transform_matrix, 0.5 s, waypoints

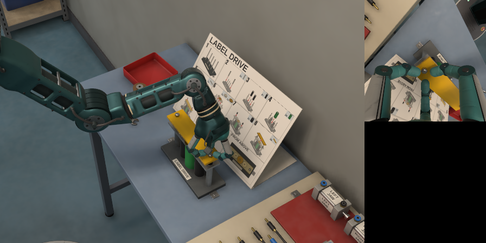R 538 -235 162, 0 1 -100, -28 96 1, 23, tips 0 -20 137, 17 10 137, -17 10 137. Base. Camera -37 -922 1263, 39 56 -74, 82 -57 1
matrix: -0.961 -0.275 -0.003 0.538 -0.275 0.961 0.008 -0.235 0.001 0.008 -1.000 0.162; gripper: 0.023; thumb: 0.000 -0.020 0.137; index: 0.017 0.010 0.137; middle: -0.017 0.010 0.137
base: 0.000 0.000 0.000

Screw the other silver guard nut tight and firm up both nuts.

matrix: -0.959 -0.284 0.004 0.538 -0.284 0.959 0.003 -0.239 -0.005 0.001 -1.000 0.149; middle: -0.017 0.010 0.136
